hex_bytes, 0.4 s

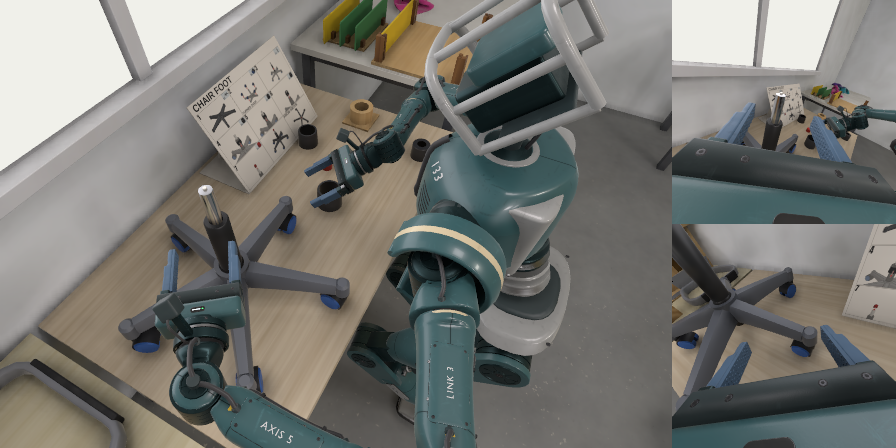R -54 764 710, -86 48 -16, -18 1 98, 98. L -200 536 355, -18 3 98, 98 0 18, 78. Base. Camera 955, 0 79 61, 100 0 0

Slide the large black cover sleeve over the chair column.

4BEB187056967C58C21D18008008008008008004B6800800800
